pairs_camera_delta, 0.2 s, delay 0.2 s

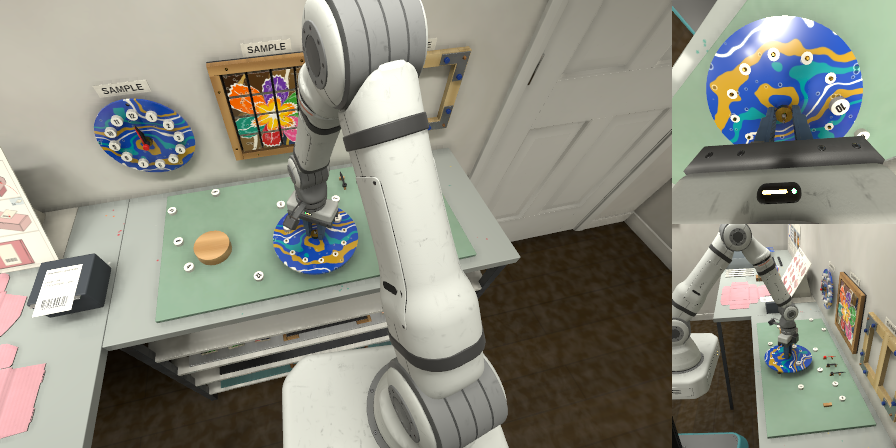R -53 22 844, 1 60 80, -93 -29 23, 23. Base. Head -7 53. Camera 748, 0 -60 -80

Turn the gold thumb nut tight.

position x=-1 y=+0 z=+0 rotation rx=+0.1 ry=+9.2 rz=+12.6 grip=-23 | head pan=+0.1 tilt=+0.0
